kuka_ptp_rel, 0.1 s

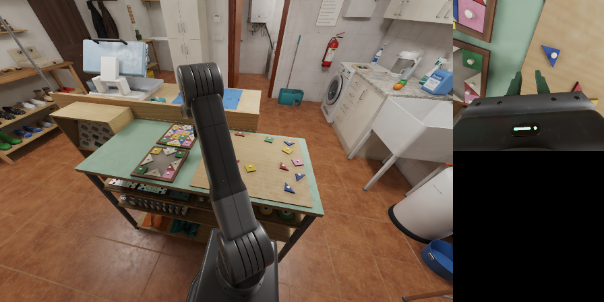R joints -34 49 69 0 62 9, 582 274 82, -1 0 -100, 42 -91 0, 28. Torso joints 478. Base. Head 11 42. Camera -86 18 666, 73 15 -67, 20 -98 0

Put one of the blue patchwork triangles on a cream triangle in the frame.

PTP_REL {A1 2.00, A2 0.93, A3 -1.45, A4 -0.01, A5 0.52, A6 -1.99}
